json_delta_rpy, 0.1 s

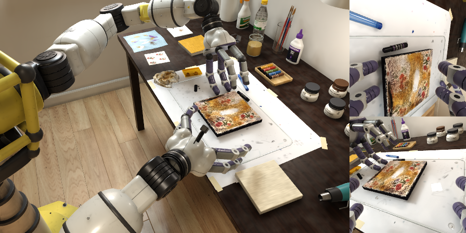R 592 569 825, -6 94 -34, 97 -2 -23, 198, tips 29 -112 235, 29 112 235, -29 111 234, -29 -111 234. L 489 846 827, 62 -33 -71, 63 -33 70, 122, tips 29 74 235, 29 -73 235, -29 -73 235, -29 74 235. Camera 920 -58 1551, -46 57 -68, 78 62 -1

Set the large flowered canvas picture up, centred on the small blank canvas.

{"right": {"position": {"x": 0.7, "y": -0.8, "z": 1.2}, "rotation": {"roll": 0.3, "pitch": 0.0, "yaw": 0.1}}, "left": {"position": {"x": 3.4, "y": -3.4, "z": 1.1}, "grip": 0.62, "index": {"index_x": 0.0, "index_y": -1.6, "index_z": -0.1}}}
